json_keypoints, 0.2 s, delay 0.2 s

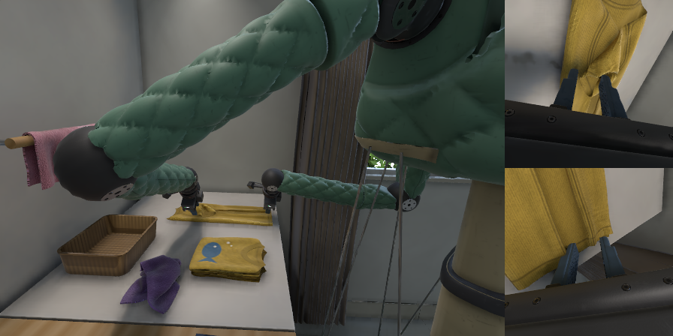R 595 -4 47, 48 -37 -79, 58 -55 61, 31. L 736 275 60, 46 -40 -79, 60 -52 61, 31. Base. Camera -176 723 494, 75 -61 -25, -63 -78 3
{"right": {"points": [537.3, 40.5, 142.3, 580.5, 10.4, 31.4, 610.2, -17.6, 62.5]}, "left": {"points": [681.4, 322.8, 155.5, 751.6, 261.8, 75.5, 721.0, 288.3, 44.6]}, "base": [0.0, 0.0, 0.000]}

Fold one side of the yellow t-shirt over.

{"right": {"points": [556.2, 21.1, 166.5, 574.7, 12.9, 44.5, 615.3, -23.6, 67.6]}, "left": {"points": [698.9, 300.5, 186.5, 754.8, 251.9, 87.5, 713.8, 287.5, 64.5]}}
